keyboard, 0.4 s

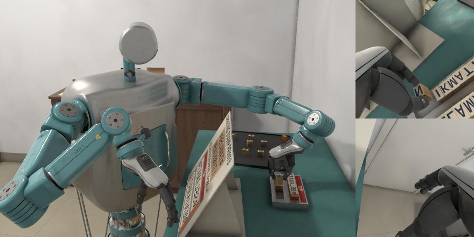R -65 473 732, 0 100 0, 71 0 -71, 96, tips 15 -12 123, 21 106 124, 4 106 125. L 320 574 1065, -1 100 0, 98 1 -17, 9, tips 15 -30 124, 16 -63 125, 6 -45 63. Base. Camera 650, -1 32 95, 100 3 0

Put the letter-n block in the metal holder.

L> f3 s3 e1 x9 thumb 1 -1 0
